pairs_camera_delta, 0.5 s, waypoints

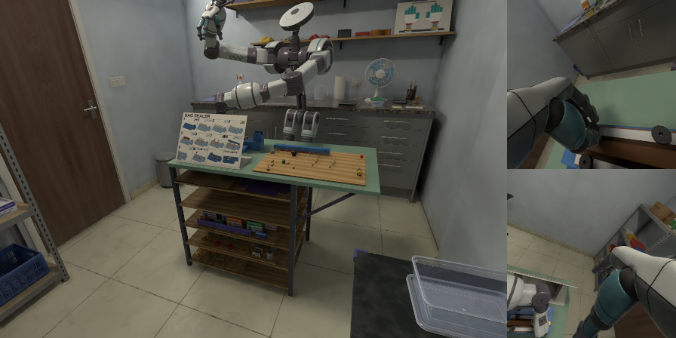R -247 -787 1526, 4 91 41, -63 34 -70, 119, tips 21 -14 152, 30 130 154, 6 130 155. L -200 -253 1749, 3 91 41, 24 39 -89, 15, tips 22 -40 153, 33 -75 155, 9 -76 155. Base. Camera 1395, -4 -91 -41

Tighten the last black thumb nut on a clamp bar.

R: position x=+0 y=+0 z=+1 rotation rx=+0.0 ry=+0.0 rz=+0.0 thumb thumb_x=+0 thumb_y=+0 thumb_z=+0 | L: position x=-3 y=-1 z=+0 rotation rx=+1.5 ry=+49.0 rz=+21.1 grip=-14 thumb thumb_x=-1 thumb_y=-13 thumb_z=-4 index index_x=-1 index_y=+7 index_z=-2 middle middle_x=+0 middle_y=+6 middle_z=-3 | base forward=+0 left=+0 turn_left=+0.0
